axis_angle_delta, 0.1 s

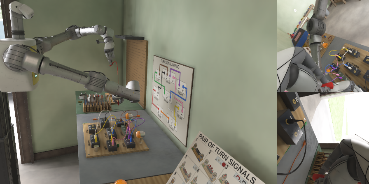R 652 111 163, 18 69 -70, -97 26 1, 0, tips 17 39 135, 17 63 136, 7 47 80, -11 44 71. L 602 132 452, 25 -7 -97, 26 97 0, 1, tips 17 -38 134, 18 -61 135, 7 -48 68, -11 -47 60. Base. Camera 347 -1417 680, 28 92 -27, 96 -28 3

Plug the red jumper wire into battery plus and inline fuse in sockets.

right position: 0.1 0.0 0.0; gripper: 0.0; thumb: 0.2 2.0 -0.8; index: 0.3 -1.9 -0.8; middle: 0.0 0.0 -0.4; ring: 0.0 0.0 -0.3
left position: 0.0 0.0 0.0; gripper: 0.0; thumb: 0.1 -0.9 -0.3; index: 0.1 0.8 -0.3; middle: 0.0 0.0 0.0; ring: 0.0 0.0 0.0
base: 0.0 0.0 0.0
